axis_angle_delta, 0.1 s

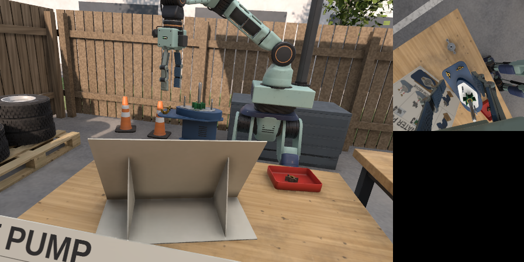R 404 -414 340, -1 1 -100, -97 25 1, 77. Base. Camera 1276 -177 479, -93 -14 -33, -17 98 7

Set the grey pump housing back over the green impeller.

position: -0.5 -4.0 -3.7; rotation: -0.13 -0.05 0.99 5.0
base: 0.0 0.0 0.0
